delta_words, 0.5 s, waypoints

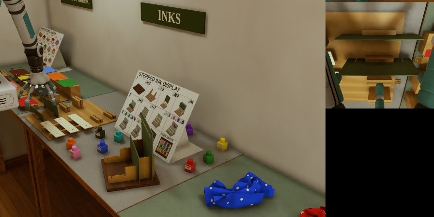R -610 662 1705, 2 100 2, 27 -2 96, 158, tips 0 -118 127, 110 -36 130, 53 73 146, -33 46 147, -86 -28 146. Base. Camera 1617, 0 38 92, 100 0 0

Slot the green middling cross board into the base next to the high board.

R right 2 down 32 away 3t500500499i502499498m500500500r499500500l500500500 B500500500
